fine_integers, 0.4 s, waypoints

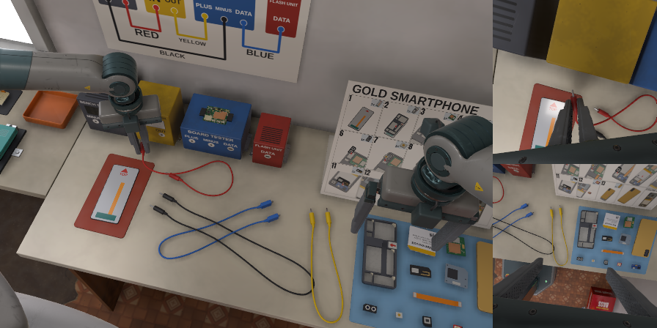R 418 -434 286, 0 0 -100, 0 -100 0, 128. L 610 139 75, 0 0 -100, 40 -92 0, 10. Base. Camera 62 -233 985, 52 10 -85, 23 -97 2
41785,-43392,28621,-31385,-10,35,12800,60980,13901,7452,30721,6437,22,1047,0,0,0

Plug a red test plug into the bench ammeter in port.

41788,-43369,28633,-31399,-12,21,12800,63052,16305,5631,31383,570,-18,0,-30,11,2
